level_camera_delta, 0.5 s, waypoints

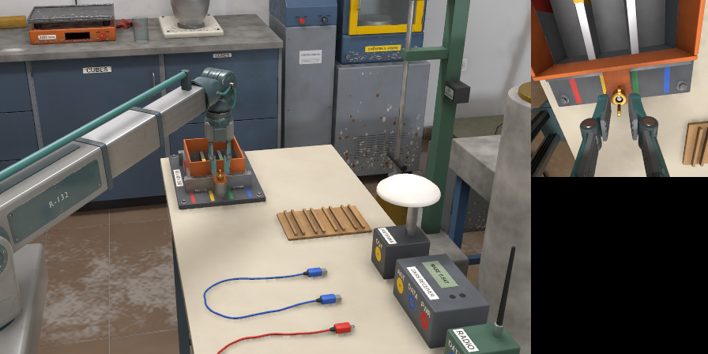R -116 710 1566, 0 100 0, 99 0 12, 20. Base. Camera 804, 0 43 90, 100 0 0

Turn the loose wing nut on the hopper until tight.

R500508500500507500480 B500500500
